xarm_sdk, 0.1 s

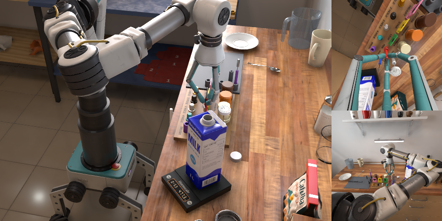R 509 -280 1037, 1 1 -100, 100 7 1, 5, tips 0 -9 198, 8 4 199, -7 4 198. Base. Camera 582 -1231 1770, -16 76 -63, 98 21 0
arm.set_servo_cartesian([508.5, -279.9, 1037.0, 179.6, -0.4, 94.1])
arm.set_gripper_position(23)
arm.move_thumb(0.0, -9.2, 198.4)
arm.move_index(7.9, 4.1, 199.0)
arm.move_middle(-7.1, 4.4, 198.3)
base.move(0.0, 0.0, 0.0)

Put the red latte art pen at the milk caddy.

arm.set_servo_cartesian([508.3, -279.1, 1029.7, 179.6, -0.8, 94.2])
arm.set_gripper_position(0)
arm.move_thumb(0.0, 1.6, 194.5)
arm.move_index(-5.7, -6.3, 192.8)
arm.move_middle(5.4, -2.7, 193.3)
base.move(0.0, -0.1, 0.0)
